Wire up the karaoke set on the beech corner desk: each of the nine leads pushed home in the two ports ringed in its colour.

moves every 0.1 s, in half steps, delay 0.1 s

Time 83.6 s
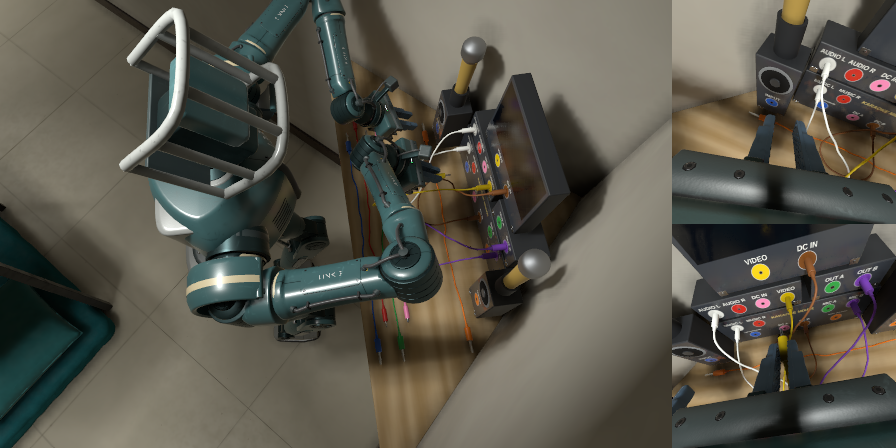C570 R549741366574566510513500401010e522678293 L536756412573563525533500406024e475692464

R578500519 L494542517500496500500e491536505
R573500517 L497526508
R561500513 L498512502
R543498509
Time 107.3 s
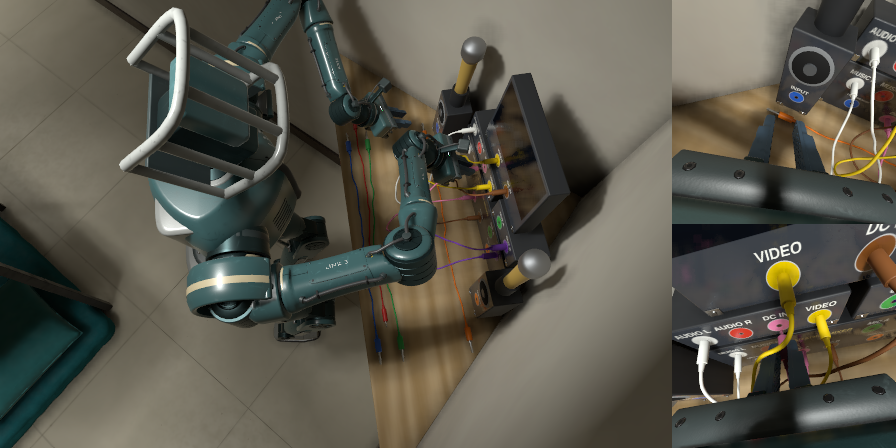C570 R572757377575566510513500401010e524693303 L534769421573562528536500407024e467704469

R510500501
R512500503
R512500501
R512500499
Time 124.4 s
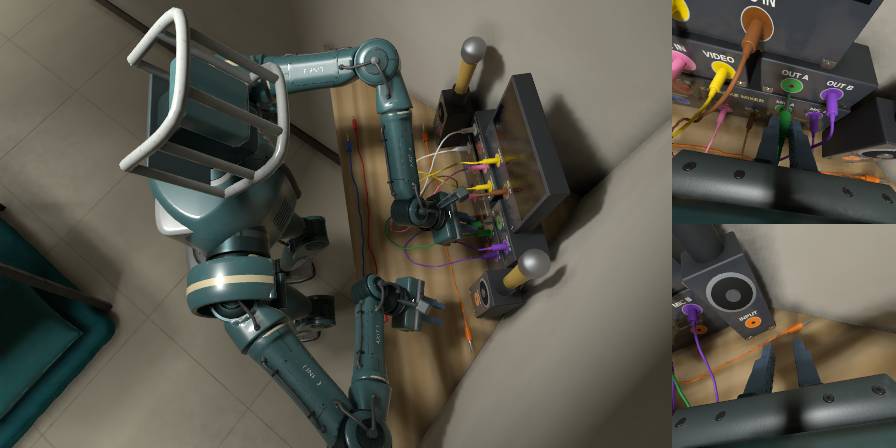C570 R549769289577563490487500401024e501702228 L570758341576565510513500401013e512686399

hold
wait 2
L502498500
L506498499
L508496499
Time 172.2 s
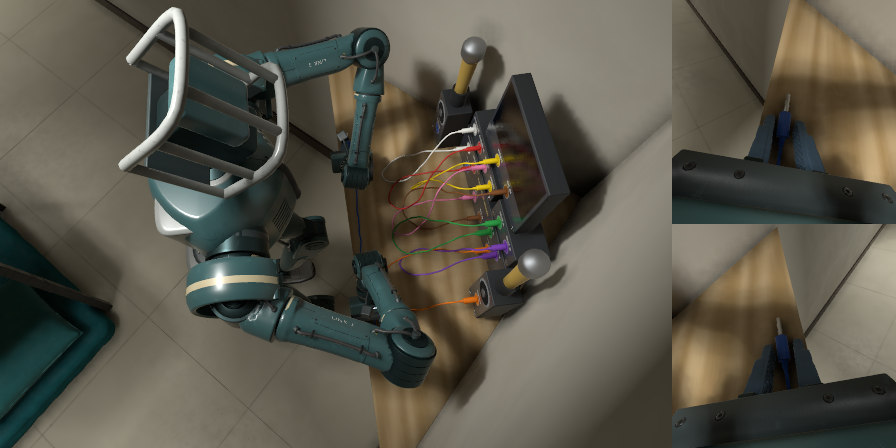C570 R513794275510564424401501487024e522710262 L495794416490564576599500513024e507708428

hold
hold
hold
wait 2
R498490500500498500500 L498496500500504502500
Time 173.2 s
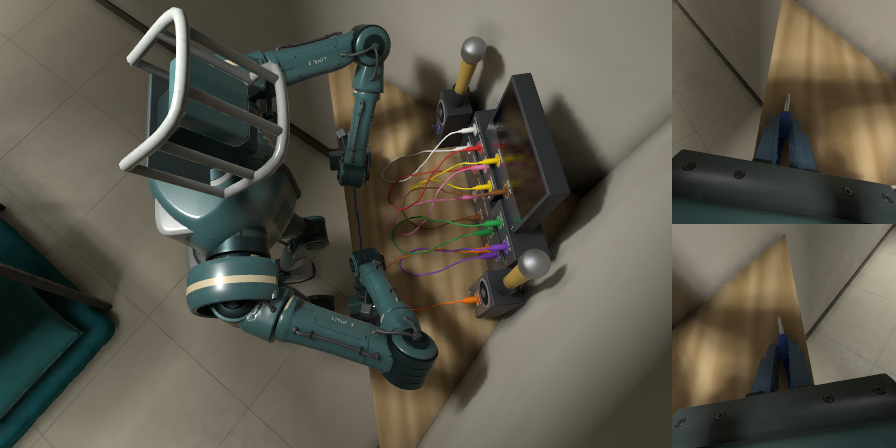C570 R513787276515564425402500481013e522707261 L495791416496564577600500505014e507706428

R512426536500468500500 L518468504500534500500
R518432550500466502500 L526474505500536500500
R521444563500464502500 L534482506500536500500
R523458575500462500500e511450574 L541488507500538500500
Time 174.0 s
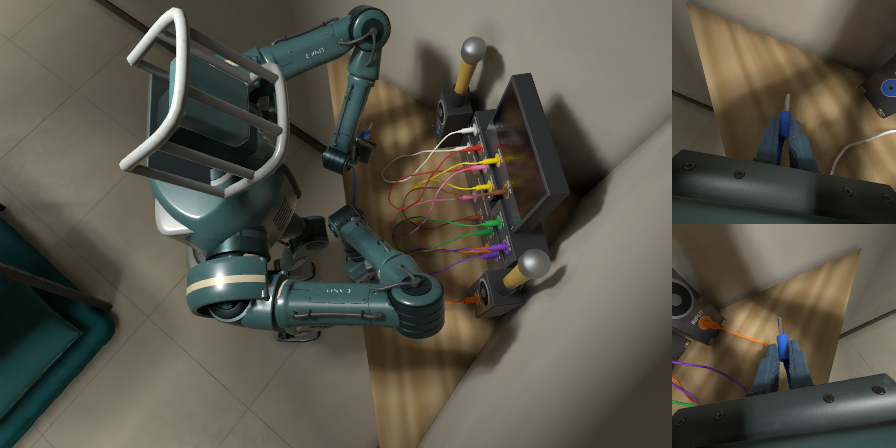C570 R521766302548565441423500436013e525688280 L508783418534564569589501455014e506694429

R528474590500462500500 L544492505498538498500e474498551
R525474592502462500500 L541492507498538500500e467498559
R523474591502462500500 L542492505500538500500e462500564
R525474592502464500500 L542492503500536500500e456506565
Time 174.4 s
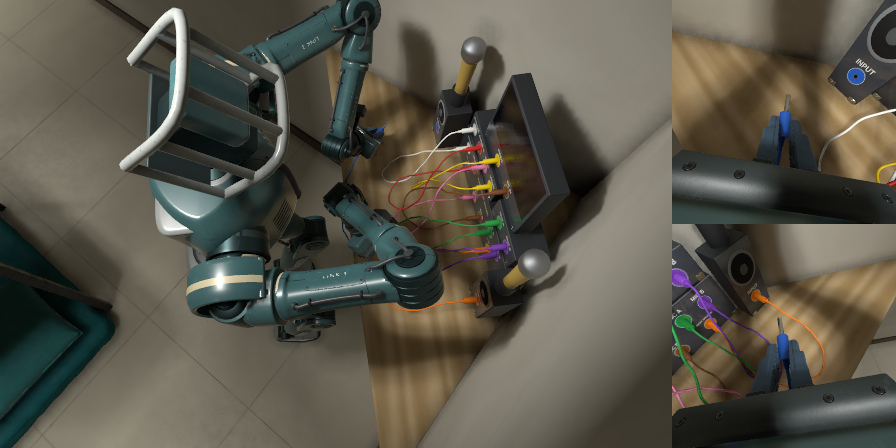C570 R526760321562565456443500418013e524683291 L517781419551564557574501433014e501693439

R525476592500464500500 L542492503500536500500e450506567
R523474591500462500500 L542492505500538498500e446500564
R523474593502462500500 L542490503500538498500e445498558
R523474593502462502500 L542492503500538500500e441498555
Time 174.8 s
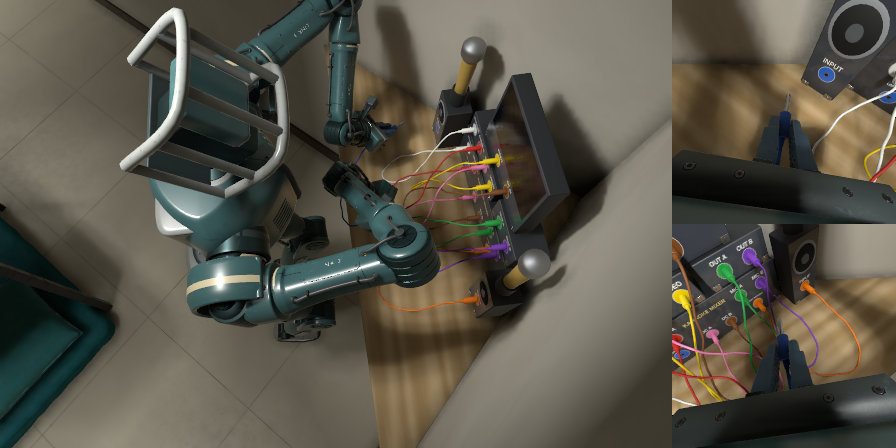C570 R531755340572565474467499406013e522678298 L526780421565564541553501415014e491694452

R523474591500462502500 L542492503498538500500e440496549
R521474591500462500500e494494513 L544502503498536500500e449502542
R520476589502464500500e497502512 L546510503500534500500e458510533
R519480579502468500500 L544516503500528500500e467516524
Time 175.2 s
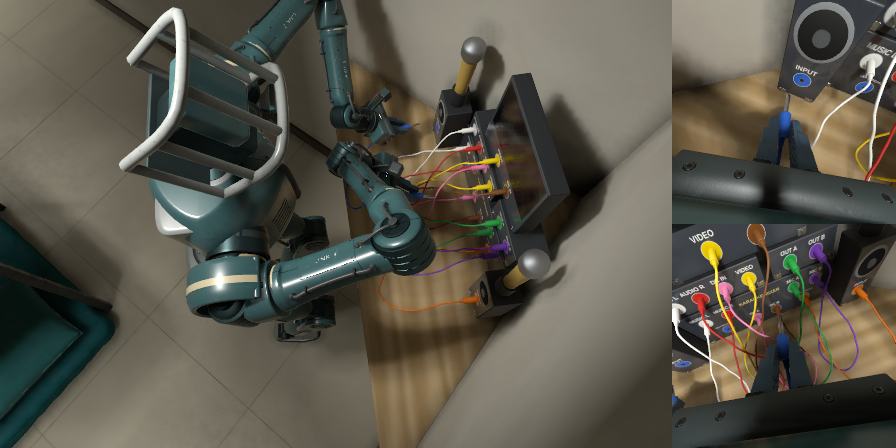C570 R536749359576565494493499400013e520675303 L535779421573564523530501404014e480693462

R516482566502472500500 L538518504500522500500e476520517
R510488548500480500500 L528518503500516500500e485520510
R506492531500488500500 L520514502500510498500e491516507
R504498515500494500500 L510510501
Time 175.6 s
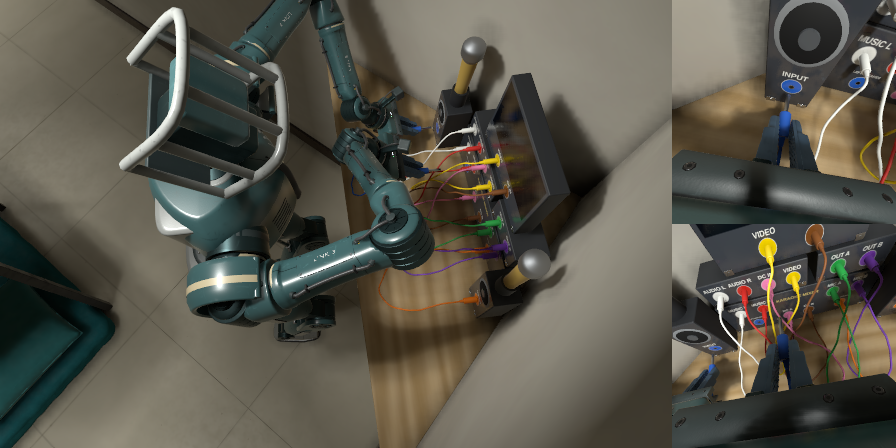C570 R539746371575566507511499401013e519675305 L542783422575565512515501401014e475697465

R501498506
hold
hold
hold
L502500498
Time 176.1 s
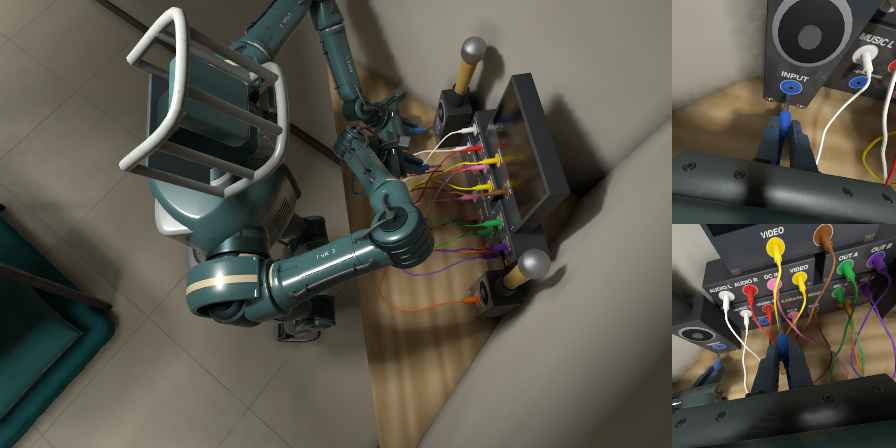C570 R539746373575565509512499401013e519675305 L543784422576564511514501401014e474699465

L506498499e493508505
L508498499e491512507
L506500499e493510507
L508500499500502500500e498504502
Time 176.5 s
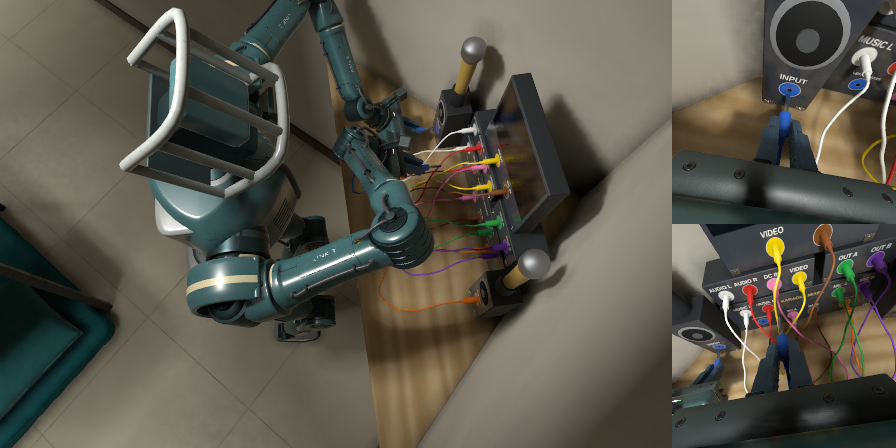C570 R539746373575565509512499401013e519675305 L544783422576564511514501401014e474700466

L512500501e498504502
Re502502498 L512498503e496508504
L510500501e496512502
L510500501e496512502
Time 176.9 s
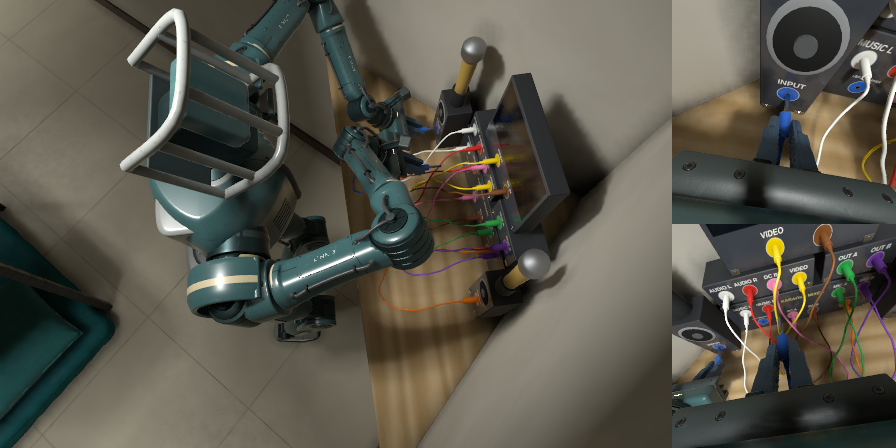C570 R539745373575565509512500401013e519675305 L546783422576564511513501401014e473701466

L512500501e498512500
L512500501e498506502
L512500501e500506500
L512498499e498512500
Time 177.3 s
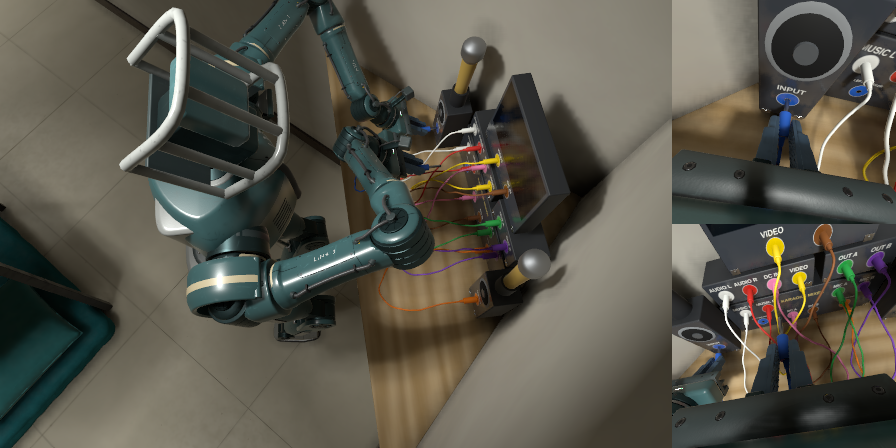C570 R539746373575565509512499401013e519675305 L548783423576564511513501401014e473703466

L512498501e498510500
L514500502e500506500
L516500502e498508502
L514500500
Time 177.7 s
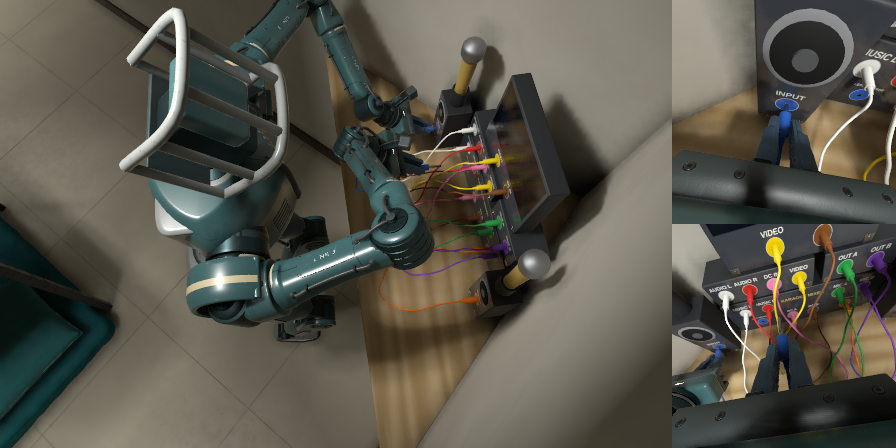C570 R539746373575565509512499401013e519675305 L550783423576564511514501401014e472705467

L516500502
L520500502
L522498503
L520498502
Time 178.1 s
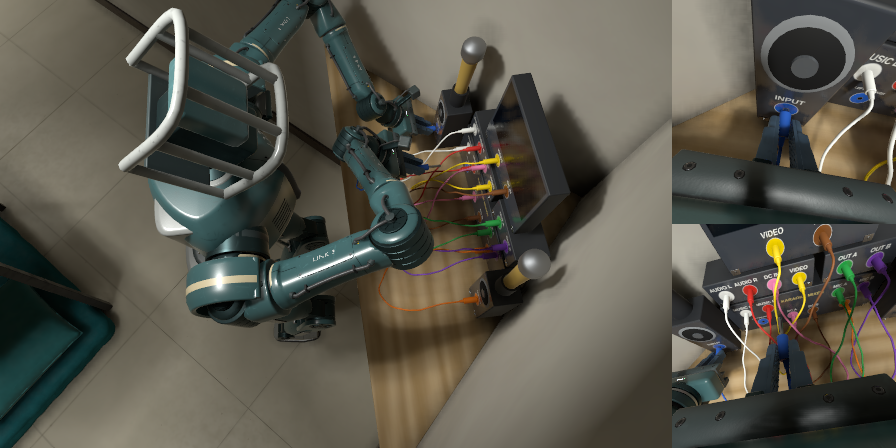C570 R539745373575565509512500401013e519675305 L552783423576565511514501401014e472706466

R502500500 L520498502
L520498504
L522498505
hold
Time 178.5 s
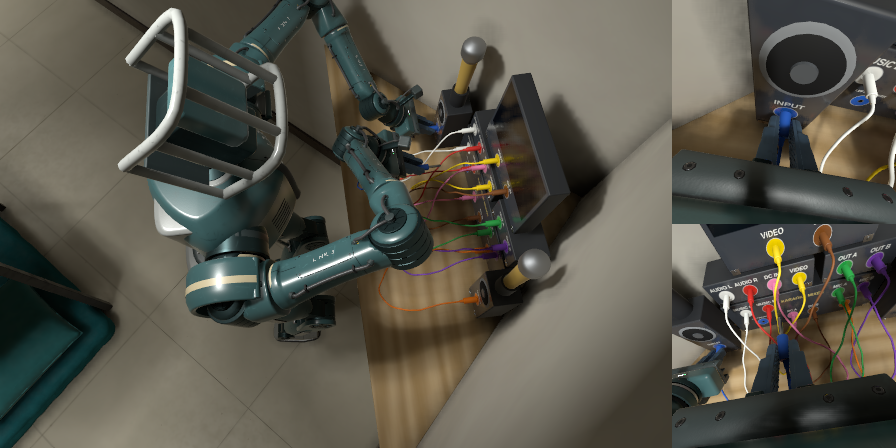C570 R539745373575565509512500401013e519675305 L553783423575565511513501401014e473706466

L522498505
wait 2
L512498503
L504496500500500496510
L502496500
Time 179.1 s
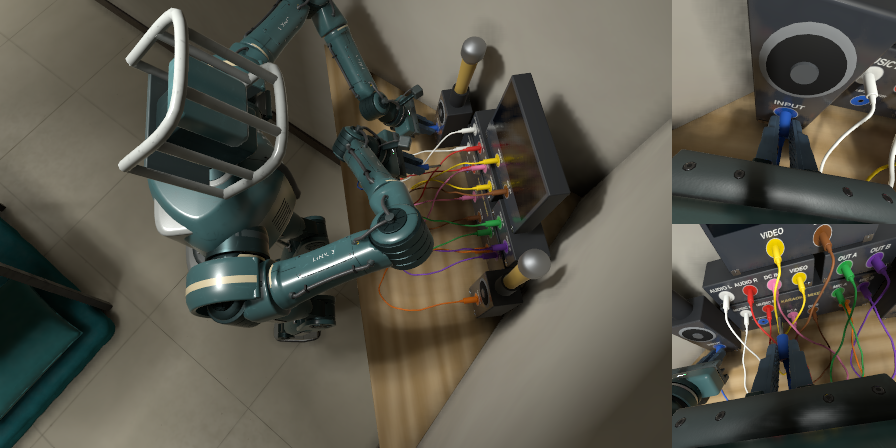C570 R539745373575565509512500401013e519675305 L553783423575565511513501401014e473706466

L498500500
hold
L496500500
R507504509 L490496499
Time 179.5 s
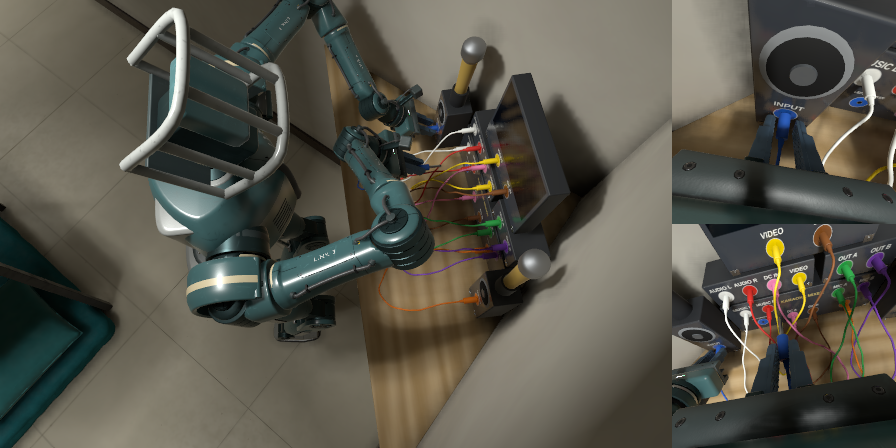C570 R539745373575565509512500401013e519675305 L553783423576564511513501401024e473706466

R514506520 L478488497
R526512535 L460478499500496500500
R539520547502498500500 L444470499500492500500
R548532556 L435462508500488500500e445502524
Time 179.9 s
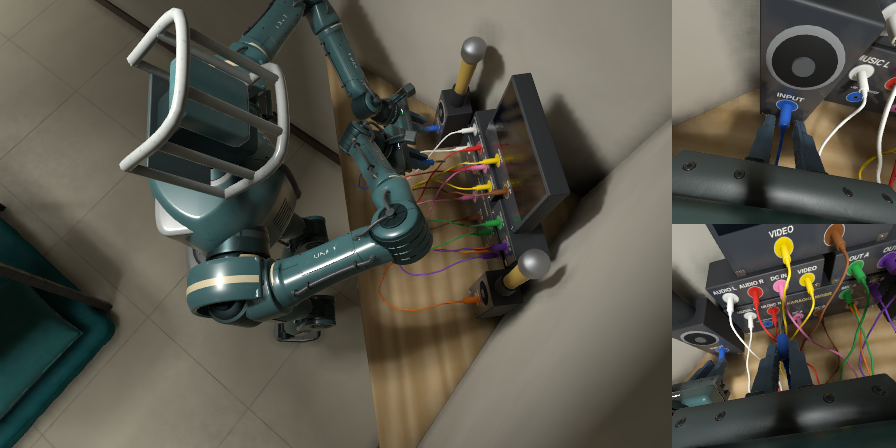C570 R543747378575566509512499401013e519677308 L547780423576564512515501401024e470705468

R553542559 L433456522500484498500
R550556552e497560540 L443460540498480498500
R544568539e503582525 L458466547498478498500
R535580524e507600509 L476476550500482500500
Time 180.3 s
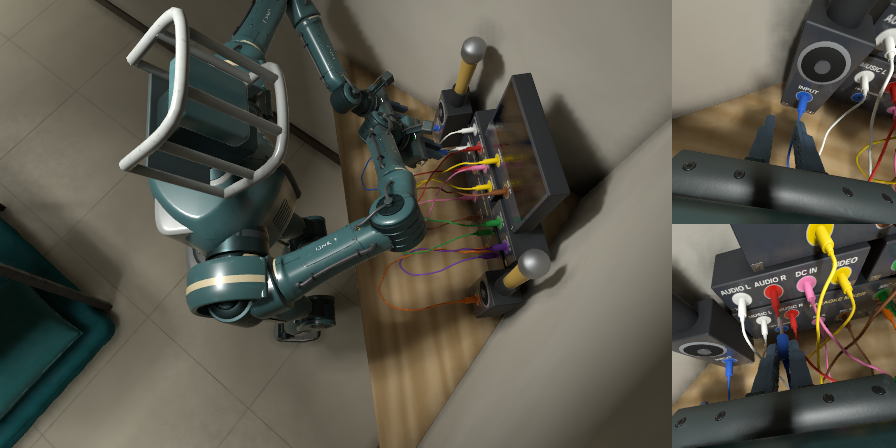C570 R554757389575566509513500401013e518687316 L534772429574563521527500404024e457705473

R529588513e502594504 L489484545500486500500
R521588507e496586504 L496492532500492500500
R516584502e492578503 L500496516500496500500
R512570501e490566501
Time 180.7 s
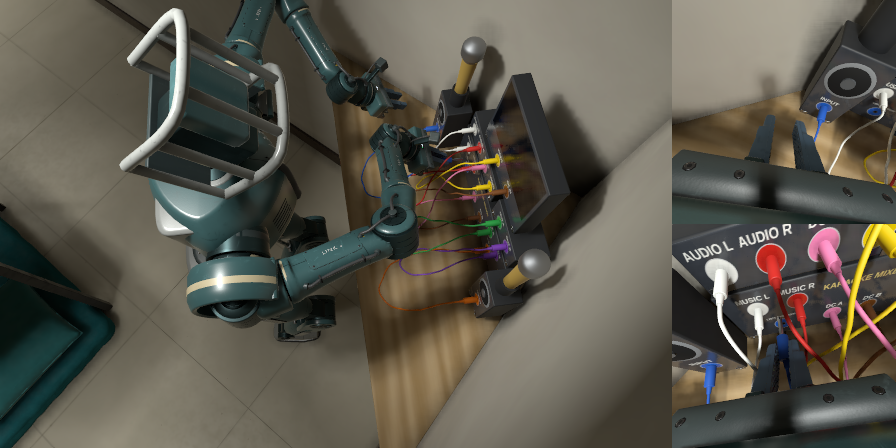C570 R560775391575566509513500401013e519706318 L532769436572563527535500406024e449704475

R510558501e488560499
R506540503
R504526500
R502514500
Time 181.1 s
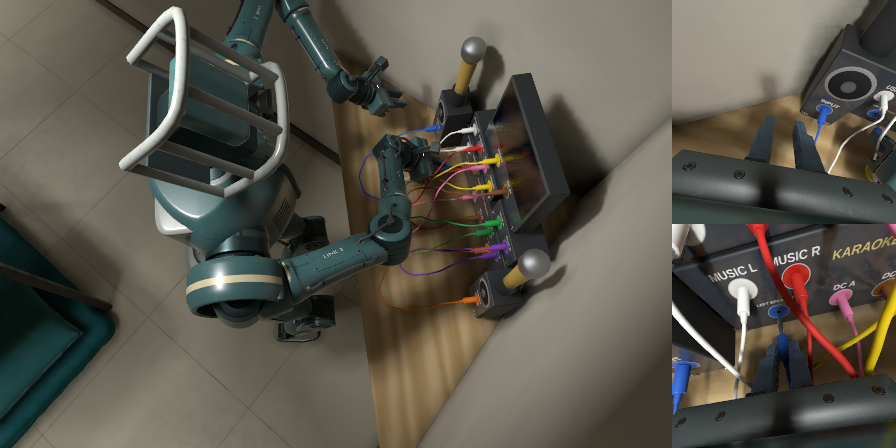C570 R562785392575565510513500401013e516718318 L532768437572563527536500407024e449703475

hold
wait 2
R502498500
R504498500
R506498501
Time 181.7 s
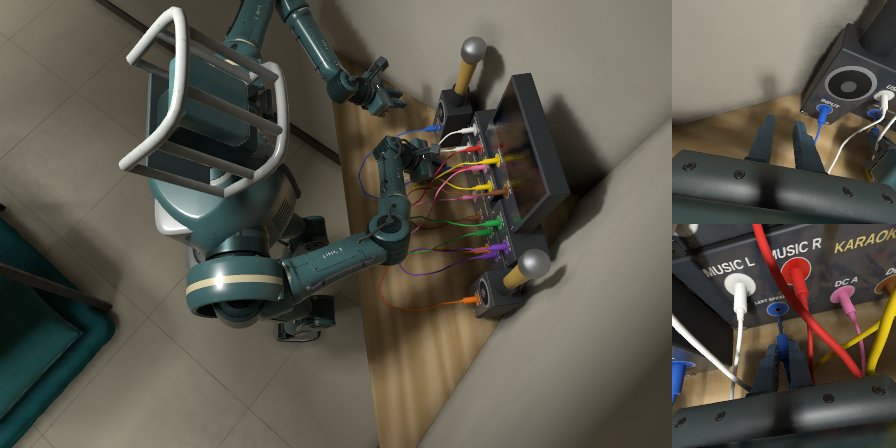C570 R562786392575565510513500401013e516719319 L532768437572563527536500407024e449703475

R508498501
R508498501
R510498501
R510498501
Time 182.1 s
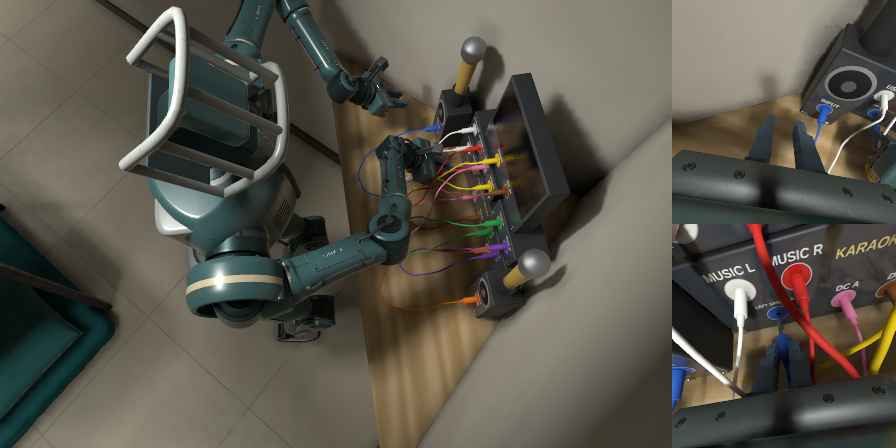C570 R564786392575566510513500401013e516719319 L532768437572563527536500407024e449703475

R512500501
R512500501
R512500501
R512500501
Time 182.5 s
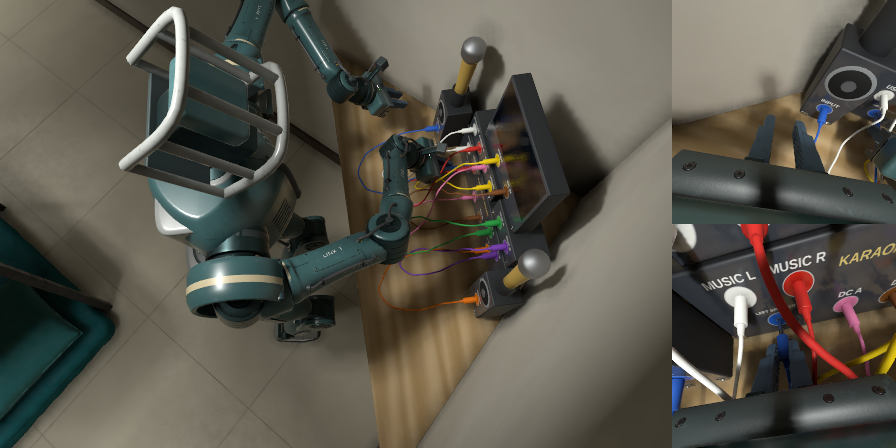C570 R566786392575566509513500401013e516719319 L532768437572563527536500407024e449703475

R512500501
R510500501
R512500501
R516500502
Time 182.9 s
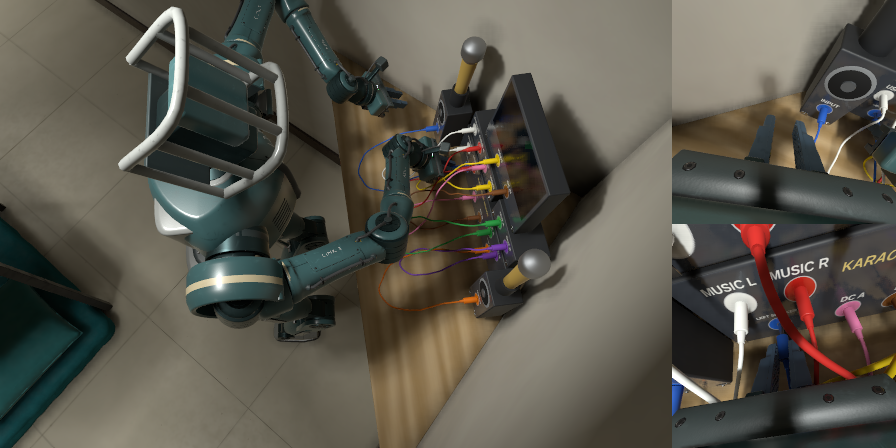C570 R568786392575566509513500401013e515719320 L532768437572563527536500407024e449703475

R518500502
R518500502
R516500502
R520500502
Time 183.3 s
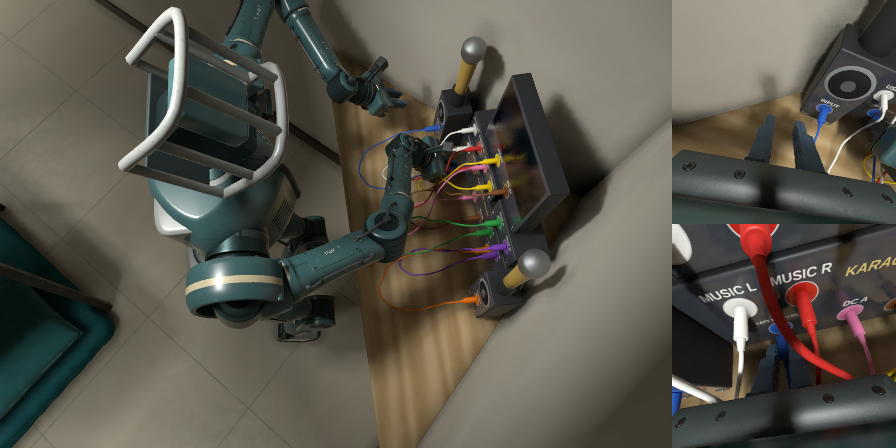C570 R569786392575566509512500401013e515720320 L532768437572563527536500407024e449703475

R522498503
R526498503
R530498502
R528498499502498496500
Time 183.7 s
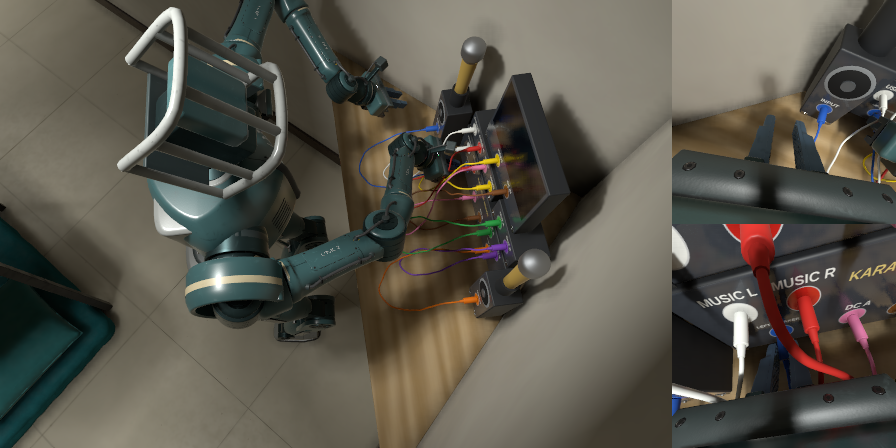C570 R571786393574567509512500401013e514720321 L532768437572563527536500407024e449703475

R526496499
R522496499
hold
hold
R512498497
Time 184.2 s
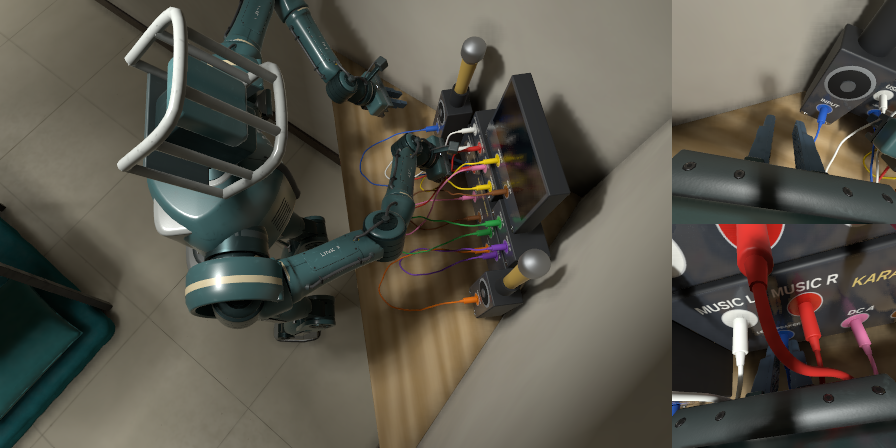C570 R572786393574566510513500401013e514720321 L532768437572563527536500407024e449703475

R502498498500500496511
R500498498
hold
hold
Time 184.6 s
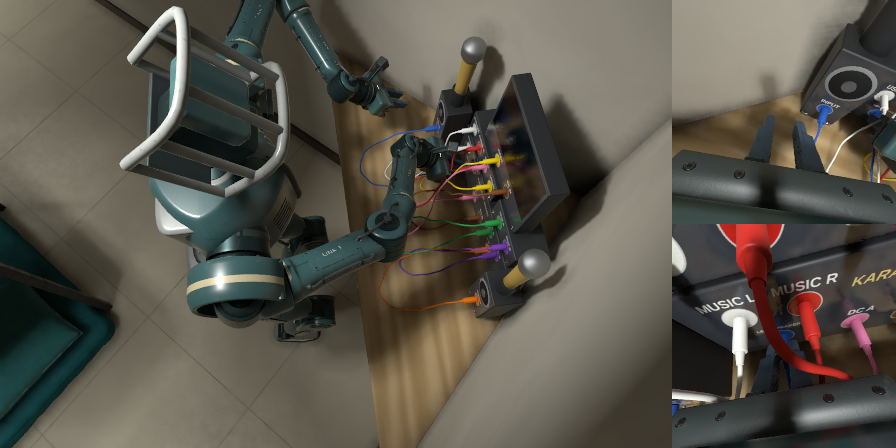C570 R572786393575566510513500401013e515720321 L532768437572563527536500407024e449703475

hold
hold
R498500500 L500500500500498500500
R488496499 L498494504500494500500
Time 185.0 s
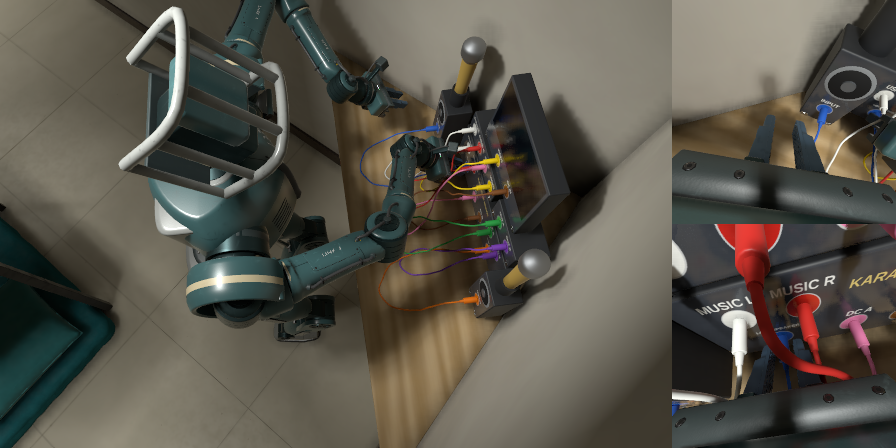C570 R573786393575565510513500401024e515720320 L532768437572563528536500407024e449703475

R476486497 L495486505500490500500
R462470494500502500500 L491476511500484500500
R451452488500504500500e518462480 L486468514500476502500
R440434481498506500500e520450480 L486460516500472502500
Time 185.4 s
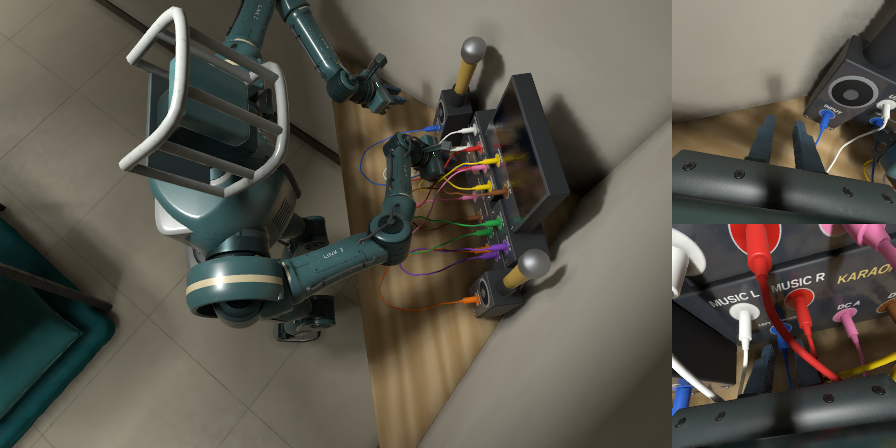C570 R567782392575565510512501401024e516718318 L531765438569563534544500410024e449702475

R436420476498510500500e518448482 L486460516500470502500
R439410475500512500500e514446486 L488468515500476502500
R445408471500512500500 L491478509500484500500
R450412466498514500500 L495488505500490500500
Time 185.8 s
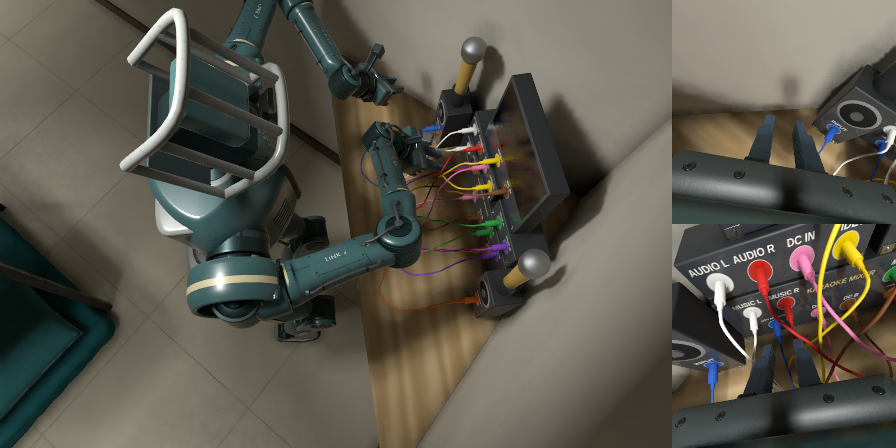C570 R554765387576565505506501400024e520707314 L528757441561565546560500420024e451701474

R455424456498514500500
R467440440498514500500
R479460421500514500500
R491482404500514500500
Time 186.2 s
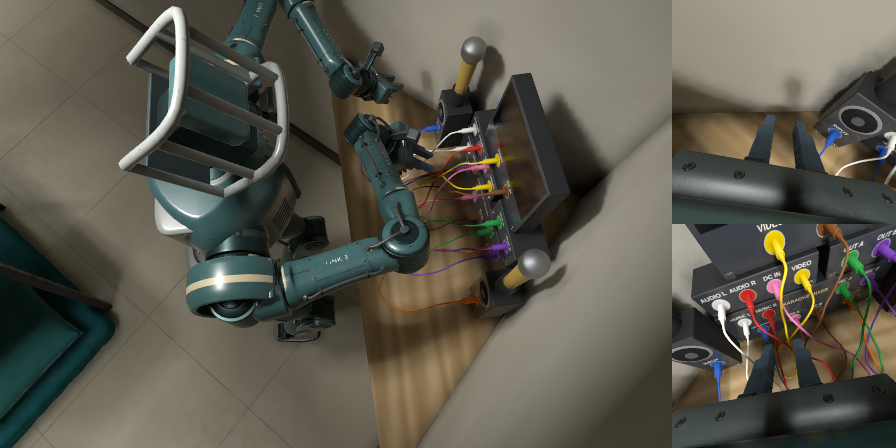C570 R545750377576564498497500400024e522698309 L528756442560565547562500422024e452700474

R501498391498514500500
R506506384498514500500
R506508382500514500500
R506510382500514500500e503490404
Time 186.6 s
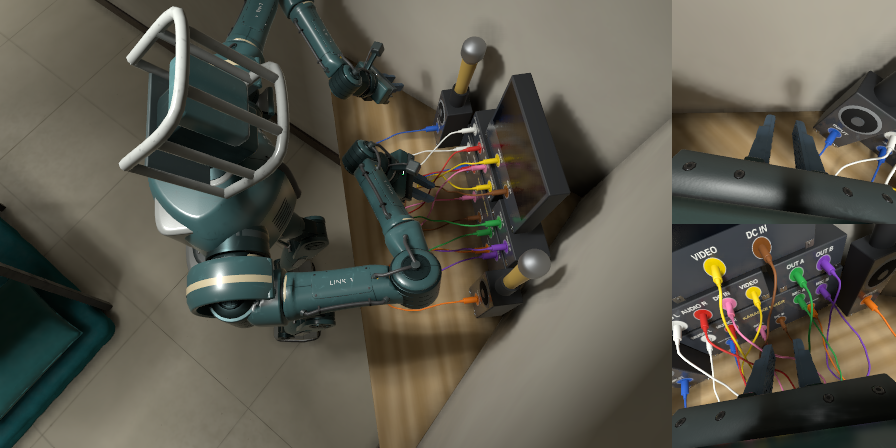C570 R545749354576564491488500401024e526696293 L528756442560565547562500422024e452700474

R504510382498514500500e497490403
R504508384498514500500
R506508384498514500500
R506506384500514500500
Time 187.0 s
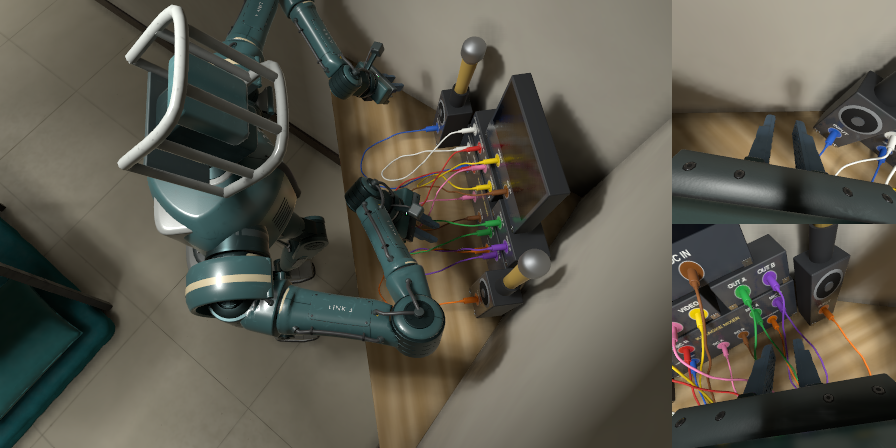C570 R546751330575564483478500402024e525695273 L528757442560565547562500422024e453700474

R506506384500514500500
R504508384498514500500
R504508384498514500500
R503508386500514500500
